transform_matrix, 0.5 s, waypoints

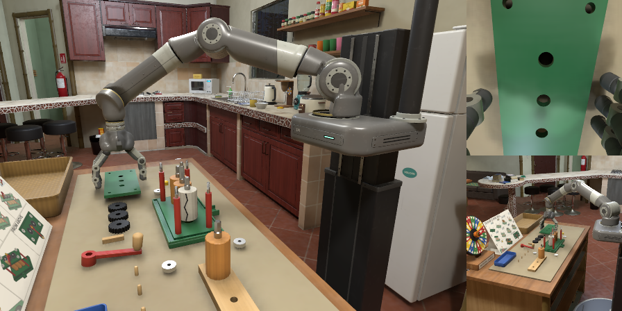R 636 -426 55, 0 0 -100, 99 -11 0, 127, tips 0 -76 176, 30 74 178, 0 74 178, -30 74 178. Base. Camera 754 646 412, -46 -85 -26, -88 47 0
matrix: 0.106 0.994 0.000 0.636 0.994 -0.106 -0.002 -0.426 -0.002 0.000 -1.000 0.055; gripper: 0.127; thumb: 0.000 -0.076 0.176; index: 0.030 0.074 0.178; middle: 0.000 0.074 0.178; ring: -0.030 0.074 0.178
base: 0.000 0.000 0.000

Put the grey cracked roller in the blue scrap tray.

matrix: 0.106 0.994 -0.001 0.636 0.994 -0.106 -0.001 -0.426 -0.002 0.000 -1.000 0.077; gripper: 0.129; thumb: 0.000 -0.077 0.176; index: 0.030 0.076 0.178; middle: 0.000 0.075 0.178; ring: -0.030 0.076 0.178
base: 0.000 0.000 0.001
